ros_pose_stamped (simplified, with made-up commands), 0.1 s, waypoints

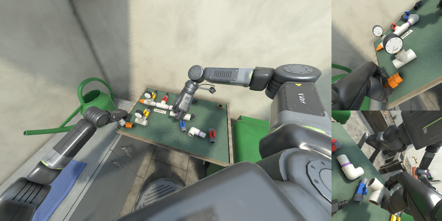R 389 -222 126, 20 27 -94, -81 58 0, 28, tips 15 24 124, 23 67 126, 6 68 125, -10 43 56, -22 42 51. L 498 69 38, 0 1 -100, -80 60 0, 6, tips 15 -31 124, 16 -59 125, 6 -45 62, -10 -43 56, -22 -41 51. Base. Head -20 49. Camera 66 -29 598, 61 -23 -76, -35 -94 0
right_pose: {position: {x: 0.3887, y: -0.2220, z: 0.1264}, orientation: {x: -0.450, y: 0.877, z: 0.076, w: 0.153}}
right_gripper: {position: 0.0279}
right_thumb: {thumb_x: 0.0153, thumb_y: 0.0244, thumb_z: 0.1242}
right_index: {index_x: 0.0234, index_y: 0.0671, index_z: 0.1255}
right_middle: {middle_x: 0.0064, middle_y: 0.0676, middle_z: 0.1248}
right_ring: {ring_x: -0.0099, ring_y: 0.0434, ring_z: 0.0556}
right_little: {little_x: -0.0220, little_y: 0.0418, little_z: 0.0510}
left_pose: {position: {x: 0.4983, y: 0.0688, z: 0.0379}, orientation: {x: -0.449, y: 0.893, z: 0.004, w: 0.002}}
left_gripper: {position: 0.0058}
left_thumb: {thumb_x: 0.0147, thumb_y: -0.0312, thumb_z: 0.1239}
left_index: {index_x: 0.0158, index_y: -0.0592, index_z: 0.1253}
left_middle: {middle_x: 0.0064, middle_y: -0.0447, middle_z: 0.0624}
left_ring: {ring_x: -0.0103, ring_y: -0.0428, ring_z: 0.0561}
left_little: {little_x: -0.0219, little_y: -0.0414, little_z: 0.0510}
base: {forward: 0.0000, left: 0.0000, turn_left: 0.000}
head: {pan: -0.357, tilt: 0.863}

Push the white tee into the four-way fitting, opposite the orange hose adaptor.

right_pose: {position: {x: 0.3909, y: -0.1923, z: 0.1326}, orientation: {x: -0.448, y: 0.877, z: 0.078, w: 0.155}}
right_gripper: {position: 0.0142}
right_thumb: {thumb_x: 0.0170, thumb_y: 0.0382, thumb_z: 0.1213}
right_index: {index_x: 0.0224, index_y: 0.0593, index_z: 0.1237}
right_middle: {middle_x: 0.0063, middle_y: 0.0619, middle_z: 0.1230}
right_ring: {ring_x: -0.0100, ring_y: 0.0437, ring_z: 0.0555}
right_little: {little_x: -0.0211, little_y: 0.0405, little_z: 0.0522}
left_pose: {position: {x: 0.4981, y: 0.0688, z: 0.0386}, orientation: {x: -0.446, y: 0.895, z: 0.000, w: -0.001}}
left_gripper: {position: 0.0000}
left_thumb: {thumb_x: 0.0172, thumb_y: -0.0483, thumb_z: 0.1180}
left_index: {index_x: 0.0188, index_y: -0.0425, index_z: 0.1192}
left_middle: {middle_x: 0.0064, middle_y: -0.0447, middle_z: 0.0623}
left_ring: {ring_x: -0.0104, ring_y: -0.0430, ring_z: 0.0561}
left_little: {little_x: -0.0214, little_y: -0.0414, little_z: 0.0509}
base: {forward: -0.0002, left: -0.0002, turn_left: 0.000}
head: {pan: -0.354, tilt: 0.861}
